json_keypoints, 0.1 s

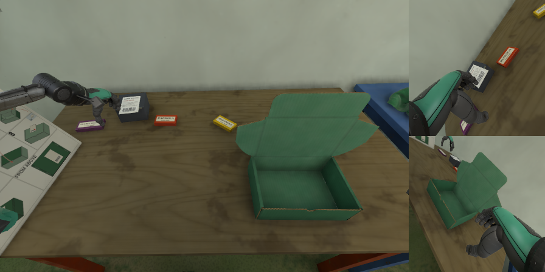R 382 -380 951, 15 15 -98, 69 69 21, 60, tips 15 9 125, 21 85 125, 4 84 125, -12 85 121, -27 87 109. L 526 496 901, 8 14 -99, -99 7 -7, 71, tips 15 -4 124, 21 -90 125, 4 -90 125, -13 -91 122, -27 -88 109. Base. Head 15 42. Camera 119 22 1333, 66 19 -73, 26 -97 -2
{"right": {"points": [363.5, -397.9, 1068.2, 353.9, -407.5, 942.4, 409.1, -352.0, 959.5], "thumb": [14.8, 9.4, 124.6], "index": [20.7, 84.5, 125.1], "middle": [3.9, 84.4, 125.2], "ring": [-12.4, 85.3, 121.4], "little": [-27.3, 87.3, 108.8]}, "left": {"points": [516.5, 478.9, 1019.7, 481.2, 499.1, 897.9, 571.7, 492.4, 904.6], "thumb": [15.0, -3.9, 123.8], "index": [21.1, -89.9, 125.1], "middle": [3.9, -89.6, 125.2], "ring": [-12.5, -90.6, 121.7], "little": [-26.9, -88.4, 109.3]}, "base": [0.0, 0.0, 0.000], "head": [0.262, 0.734]}

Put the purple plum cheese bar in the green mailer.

{"right": {"points": [363.5, -398.0, 1068.1, 353.9, -407.7, 942.3, 409.0, -352.2, 959.4], "thumb": [14.9, 9.1, 124.7], "index": [20.7, 84.1, 125.1], "middle": [3.9, 84.3, 125.2], "little": [-27.3, 87.7, 108.8]}, "left": {"points": [531.4, 521.4, 1008.5, 489.8, 542.7, 888.8, 581.0, 549.2, 893.3], "thumb": [15.1, -3.6, 123.8], "index": [21.1, -90.0, 125.1], "middle": [3.8, -90.0, 125.2], "ring": [-12.5, -90.6, 121.0], "little": [-27.6, -92.0, 108.0]}, "base": [0.1, 0.1, 0.000], "head": [0.259, 0.733]}
